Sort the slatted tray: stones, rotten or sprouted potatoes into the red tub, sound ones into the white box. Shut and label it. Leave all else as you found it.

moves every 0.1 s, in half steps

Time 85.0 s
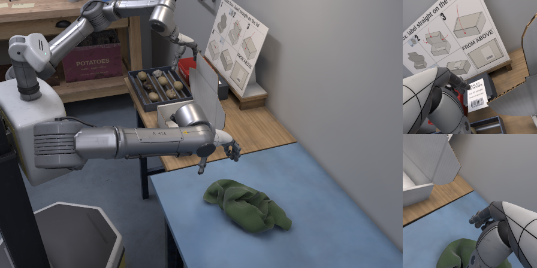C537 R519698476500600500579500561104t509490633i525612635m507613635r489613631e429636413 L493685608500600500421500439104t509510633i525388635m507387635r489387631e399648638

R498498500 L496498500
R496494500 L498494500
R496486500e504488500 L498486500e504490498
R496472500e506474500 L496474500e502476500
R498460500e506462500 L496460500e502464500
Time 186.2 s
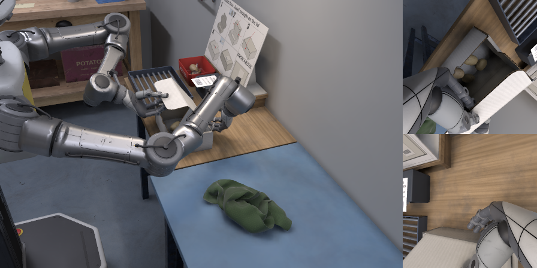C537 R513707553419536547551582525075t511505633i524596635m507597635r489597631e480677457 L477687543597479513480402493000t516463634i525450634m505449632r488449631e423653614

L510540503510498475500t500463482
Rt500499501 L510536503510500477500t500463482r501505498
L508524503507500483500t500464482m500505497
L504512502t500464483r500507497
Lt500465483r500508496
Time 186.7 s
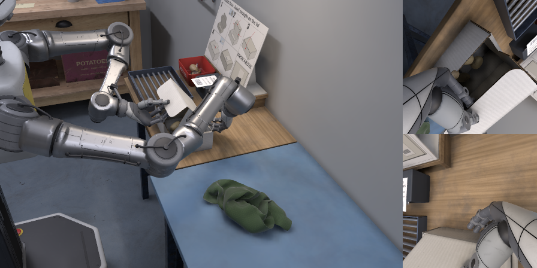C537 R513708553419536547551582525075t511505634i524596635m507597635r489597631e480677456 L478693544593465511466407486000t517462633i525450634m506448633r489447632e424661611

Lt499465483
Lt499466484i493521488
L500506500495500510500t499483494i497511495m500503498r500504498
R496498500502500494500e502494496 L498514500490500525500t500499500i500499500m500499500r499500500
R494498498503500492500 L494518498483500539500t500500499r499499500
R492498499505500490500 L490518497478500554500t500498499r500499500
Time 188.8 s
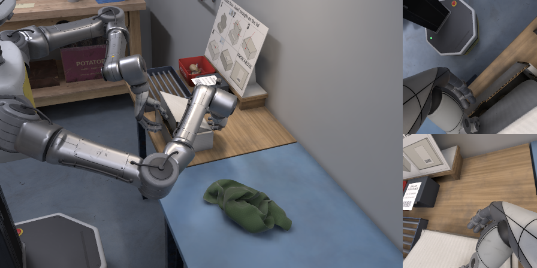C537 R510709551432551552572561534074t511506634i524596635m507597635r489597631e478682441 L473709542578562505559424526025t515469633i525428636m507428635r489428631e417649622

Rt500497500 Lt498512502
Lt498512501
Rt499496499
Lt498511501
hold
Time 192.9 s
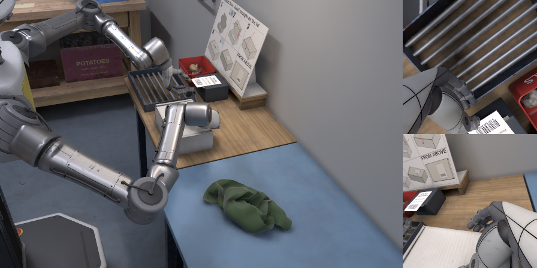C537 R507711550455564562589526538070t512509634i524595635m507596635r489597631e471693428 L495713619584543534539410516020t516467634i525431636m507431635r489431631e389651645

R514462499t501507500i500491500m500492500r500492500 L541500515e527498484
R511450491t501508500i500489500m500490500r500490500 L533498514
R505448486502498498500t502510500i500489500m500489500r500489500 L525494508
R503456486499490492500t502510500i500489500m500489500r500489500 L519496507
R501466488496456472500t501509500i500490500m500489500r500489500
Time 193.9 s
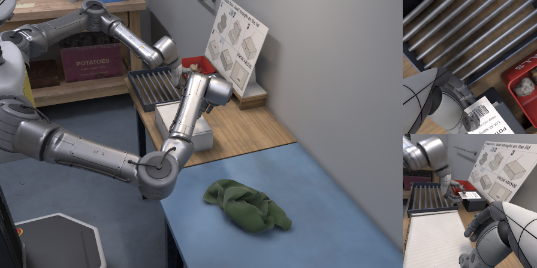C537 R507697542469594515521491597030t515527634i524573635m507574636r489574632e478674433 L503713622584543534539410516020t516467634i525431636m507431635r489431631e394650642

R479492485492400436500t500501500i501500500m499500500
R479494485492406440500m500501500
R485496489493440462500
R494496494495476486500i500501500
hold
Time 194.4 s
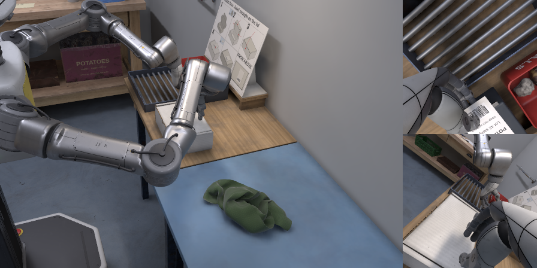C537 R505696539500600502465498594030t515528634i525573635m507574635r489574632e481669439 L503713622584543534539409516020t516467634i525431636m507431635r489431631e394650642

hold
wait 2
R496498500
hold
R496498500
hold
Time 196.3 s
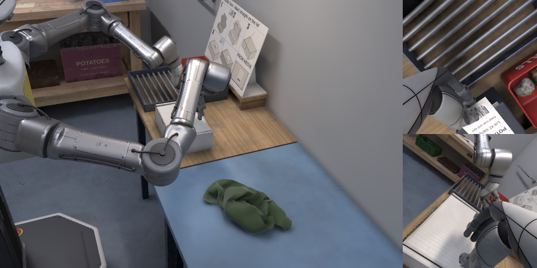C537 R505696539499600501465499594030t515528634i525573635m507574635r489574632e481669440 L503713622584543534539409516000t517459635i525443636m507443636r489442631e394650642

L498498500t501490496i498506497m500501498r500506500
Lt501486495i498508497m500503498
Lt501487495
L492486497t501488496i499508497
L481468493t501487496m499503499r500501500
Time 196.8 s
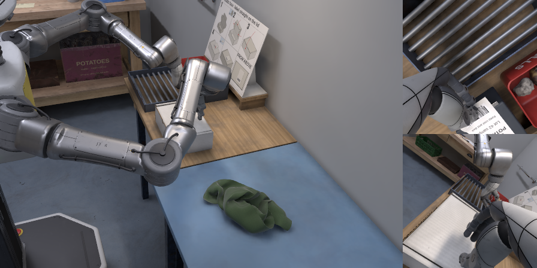C537 R505696539499600501465499594030t515528634i525573635m507574635r489574632e481669440 L503712622584542534539409516000t517457634i525444636m507443635r489448631e394650642

L469450488t501488496
L465436486t501488495m499504498
L471450488t500488496
L486476495t500489496
Lt500488496
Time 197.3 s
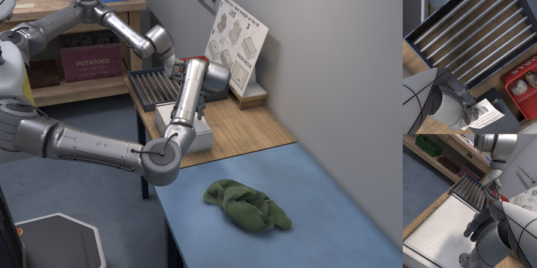C537 R505696539499600501465499594030t515528634i525573635m507574635r489574632e481669440 L496701620584542534539409516000t517456634i525445635m506443635r489449631e389643644

Lt500488496
Lt500488496
L489478493t500488496
L473446484t500489496
L467434464t500489496
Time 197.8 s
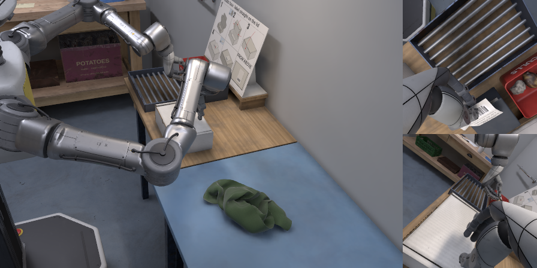C537 R505696539499600501465499594030t515528634i525573635m507574635r489574632e481669440 L493696618584542534539409516000t517456634i525445635m506443635r489449631e388640645

L472450436t500489496
L482472411t500489496
L489488393500502500500t500489496
L492496384t500489496e561494460
L490498382t500489496
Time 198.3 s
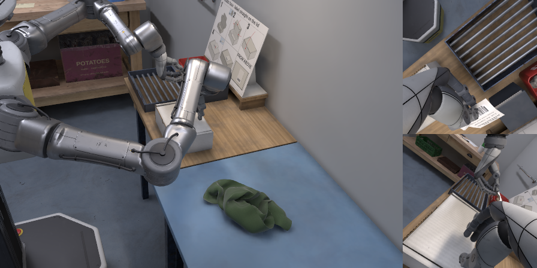C537 R505696539499600501465499594030t515528634i525573635m507574635r489574632e481669440 L489689595584542533539409516000t517456634i525445635m506443635r489449631e396636639

L488498381t499489496
L488500381500502500500t499489496
L490500382t499489496
L490498384t499489496
L489506397t499489496
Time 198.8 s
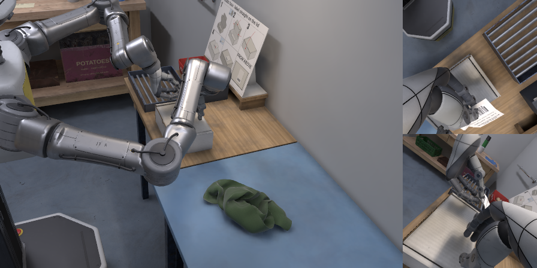C537 R505696539499600501465499594030t515528634i525573635m507574635r489574632e481669440 L487689563585542533539409515000t517456634i525445635m506443635r489449631e414635622

L488518419t499489496
L488530449500502500500t499489496
L490540477t499489496
L489544493t499489496m500505498
L490540499t499489496
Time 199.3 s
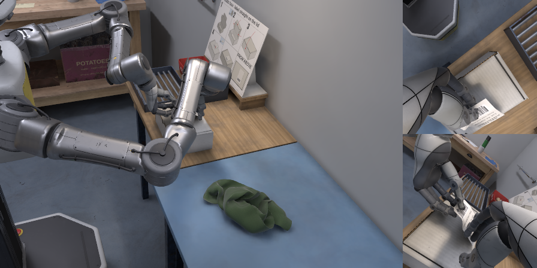C537 R505696539499600501465499594030t515528634i525573635m507574635r489574632e481669440 L485698550585542532539409515000t517456634i525445635m506443635r489449631e422641614

L490526499t499489496
L494512500t499489496m500504498
Lt499489496
Lt498489496
Lt498489496
Lt498489496
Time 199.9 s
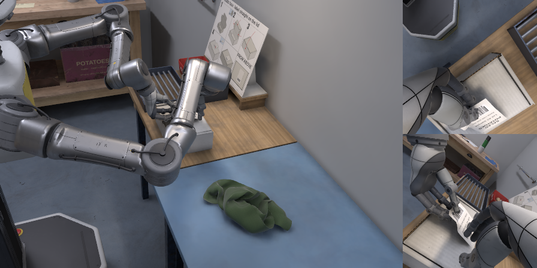C537 R505696539499600501465499594030t515528634i525573635m507574635r489574632e481669440 L484702550585542532539409515000t517456634i525445635m506443635r489449631e422643614

Lt498489496
Lt498489496
L496498502t498489496
Lt498489496
Lt498489496
L498498500t498489496
R496500506 Lt498489496
R486512531 Lt498489496
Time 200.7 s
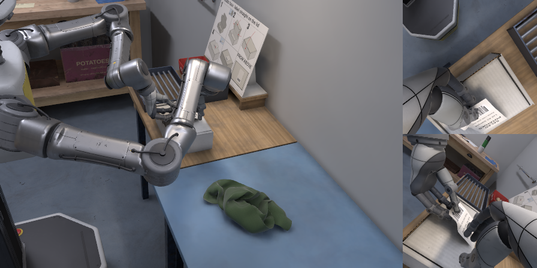C537 R505696539499600501465498594030t515528634i525573635m507574635r489574632e481669440 L484702550585542532539409515000t517456634i525445635m506443635r489449631e422643614

R478522560 Lt498489496
R475528572 Lt498489496
R477530568500498500500 Lt498489496
R481534547 Lt498489496m500505498
R488536529502500498500e497514520 Lt498489496
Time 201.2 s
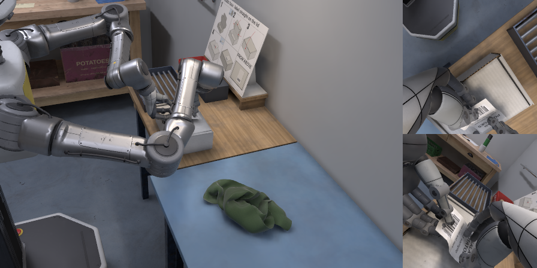C537 R500704555499600501464499593030t515528634i525573635m507574635r489574632e481673453 L484702551585542532539409515000t517456634i525445635m507443635r489449631e422643614

R491530513e497516508 Lt498489496
R496518502e496516504 Lt498489495
R498508498e498508502 Lt498489495
Lt498489496m499504498
Lt498488496
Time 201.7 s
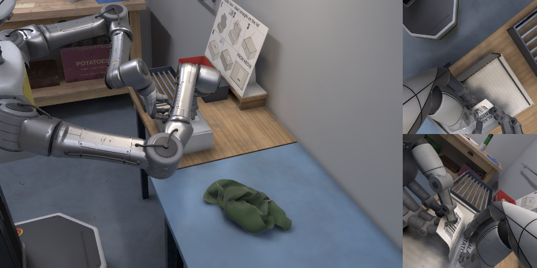C537 R499708556500600502464498593029t515528634i525573635m507574635r489574632e480675453 L484702550585542532539409515000t517457633i525445635m507444635r489449631e422644614

Lt498488496
Lt498491497i499505498m500503498
Rm499500500 Lt499497499i500502499m500501499
Rt500500501 Lt500501500i500499500m500499500
Lr500499500
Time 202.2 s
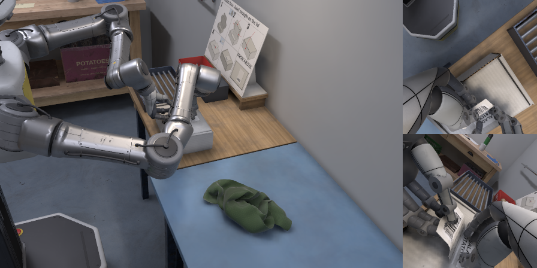C537 R499708556500600502465498593029t515528634i525573635m506574635r489574632e480675453 L484702550585542532539409515000t517458634i525445635m506443635r489449631e422644614

Rt500499501m500500501 Lt500501500i500499500m500499500r500498500
Lt500501500i500499500m500499500
Rm501500500 Lt500503500i500496500m500497500r500496500
Lt499507500i500489500m500492500r500491500
Lt498510500i500483500m500489500r500489500
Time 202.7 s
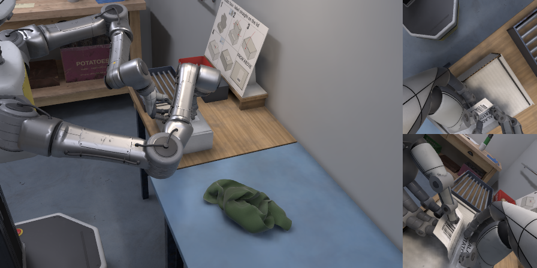C537 R499708556500600501465499594029t515528635i525573635m507574635r489574632e480675453 L484702550585542532539409515006t517461634i525440635m506439635r489444631e422643614

Lt498511500i499481499m500489500r500487500
Rt500498500 Lt499507500i499484499m500491500r500490500
Li500497500m500493500r500491500
L494498498498500502500i500504501
L469496490495500510500
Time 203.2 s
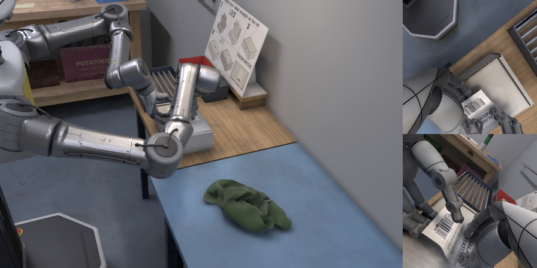C537 R499708556500600501465499594029t515528634i525573635m507574635r489574632e480675453 L483702550585543532540410515031t515472634i525424635m506425635r489427631e422643614

L445496482493500519500i500504501m501500501
Rt500498500 L435494486492500523500m500502500
L438488504492500525500m500503500
R498504500 L449480546492500525500
L460472583490500525500
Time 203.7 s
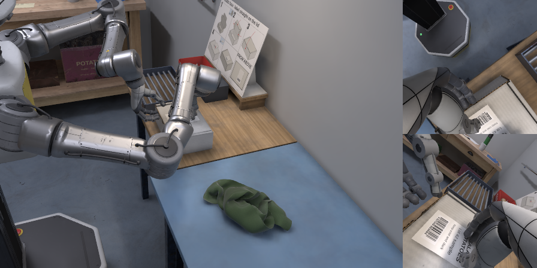C537 R499708556500600502465498593029t515528634i525573635m507574635r489574632e480675453 L468700551575560528556420521029t515472634i525427636m506427635r489426631e417639620

Rt499497501 L465468603490498527500
R496502500 L465464607492498527500
R492490495 L467464606492498525500e418470562
R483480491 L467466606492500525500e418474556
R467484486t500501500 L465464605492500525500e423476545
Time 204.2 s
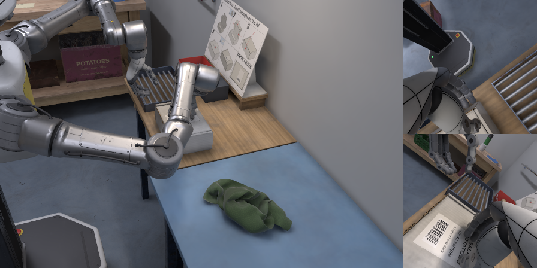C537 R497707556500600501465499594032t514525635i525573635m507574635r489574632e480674452 L458692579559578521573437528028t515472634i525428636m506427635r489426631e395632639

R455500481 L467466599494498524500
R465516486t500502499 L478478562497498516500
R487520493
R500514498t500501500 L500500502
R498504498
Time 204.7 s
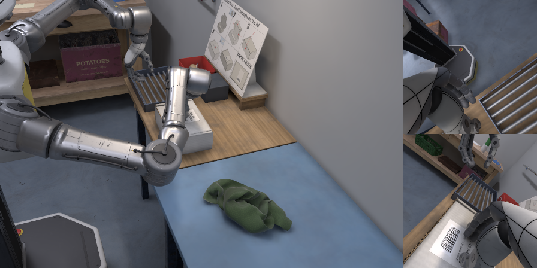C537 R491709553500600502465498594029t515528634i525573635m507574635r489574632e480677448 L453688592550585518579447530028t515472634i525428636m506427635r489426631e385629643

R488490495 L500500500500500500500
R475478490
R461482485
R453500481 L496496496
R467516486
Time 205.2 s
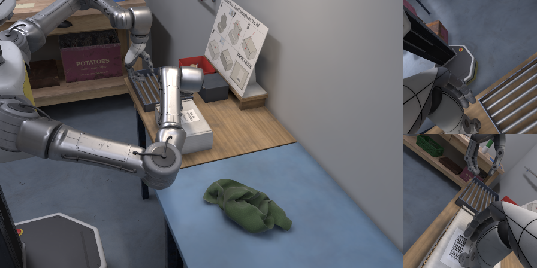C537 R484707551500600502465498594030t515528634i525573635m507574635r489574632e479677444 L453688592550585518579447530028t515472634i525428636m506427635r489426631e385629644

R488524495
R498516500
R498508498
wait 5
L500498498
hold
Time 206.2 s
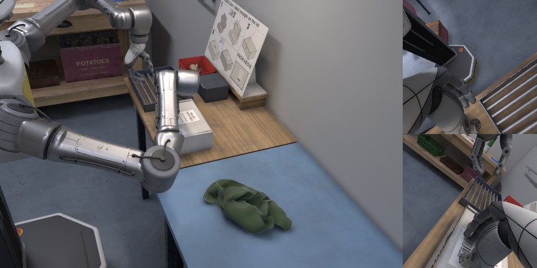C537 R482709550500600501465499593029t515528634i525573635m507574635r489574632e479679443 L453688592550585518579447530028t515472634i525428636m506427635r489426631e385629643

hold
hold
R499476492t499496500i500504500m500504500r500504500
R505446480t499491499i500507500m500507500r500507500
R513436453t498490499i500509500m500509500r500510500 L500498498
R519446425t499493500i500507500
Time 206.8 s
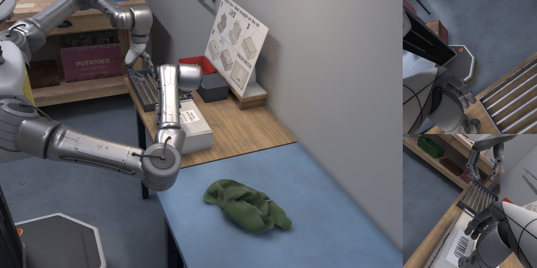C537 R484701546500600502465499594043t514521634i525580635m507580635r489581632e480674439 L454688592550585518579447530028t515472634i525428636m506427635r489426631e385629643

R524452410
R528454406 L498498498
R528454408t500501500
R528454408t500501500
R526454408e482464437
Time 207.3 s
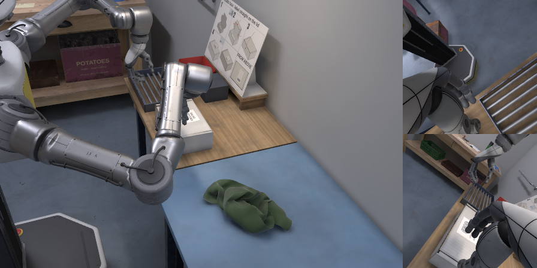C537 R491688521500600502465498593049t513518634i525584635m507584635r489584632e476667420 L454688592550585518579447530028t515472634i525428636m506427635r489426631e385629643

R524456414
R516470445
R505488480
R500498498
hold
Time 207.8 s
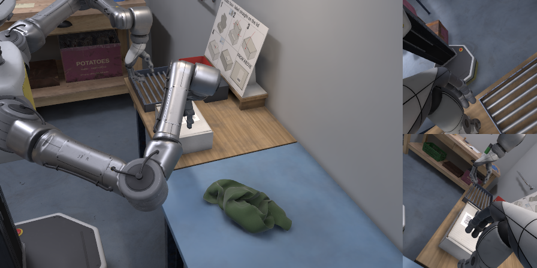C537 R495683509500600502465498593049t513518634i525584635m507584635r489584632e473662412 L454688592550585518579447530028t515472634i525428636m506427635r489426631e385629643

hold
hold
hold
hold
hold
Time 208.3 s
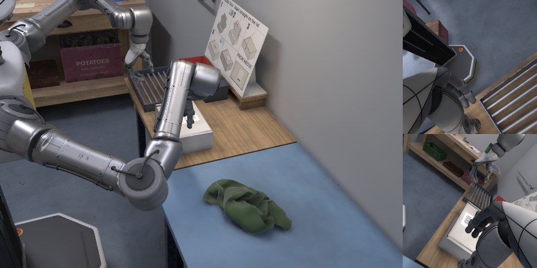C537 R495683509500600502465498593049t513518634i525584635m507584635r489584632e473662412 L454688592550585518579447530028t515472634i525428636m506427635r489426631e385629643

hold
hold
hold
hold
hold
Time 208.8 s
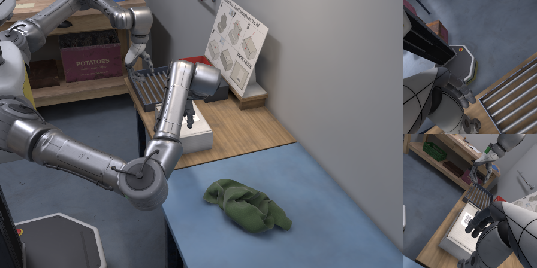C537 R495683509500600502465498593049t513518634i525584635m507584635r489584632e473662412 L454688592550585518579447530028t515472634i525428636m506427635r489426631e385629643

done
